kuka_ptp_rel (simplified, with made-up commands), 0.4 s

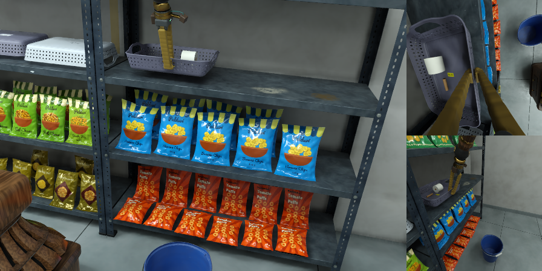R joints 39 18 108 23 38 -145, 717 -465 1003, 38 0 -92, -92 1 -38, 2. Camera -716 -915 1365, 89 17 -42, 22 -97 6

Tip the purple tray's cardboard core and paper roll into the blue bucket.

PTP_REL {A1 3.98, A2 -4.01, A3 4.90, A4 1.80, A5 0.57, A6 -5.30}
GRIP(0.1)
